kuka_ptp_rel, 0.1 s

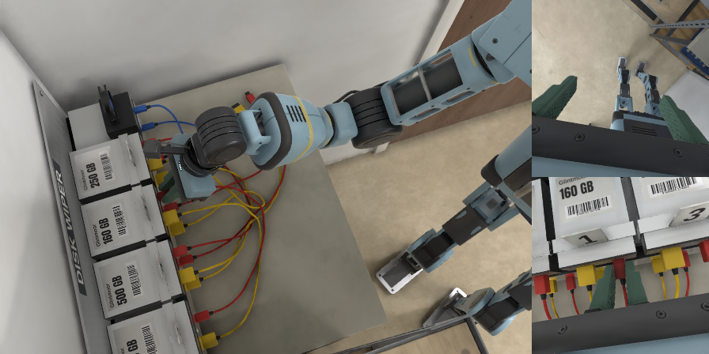R joints 32 20 19 89 8 -84 1, 530 -527 123, 52 -23 -82, -38 -92 1, 15. L joints 111 50 -74 129 114 -104 83, 291 200 385, 0 0 -100, 0 -100 0, 110. Torso joints 519. Camera 599 -167 1030, -23 -27 -93, -75 66 0

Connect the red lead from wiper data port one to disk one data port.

R: PTP_REL {A1 -0.19, A2 -0.03, A3 0.08, A4 0.44, A5 0.03, A6 -0.27, A7 0.03}
R: GRIP(0.0)
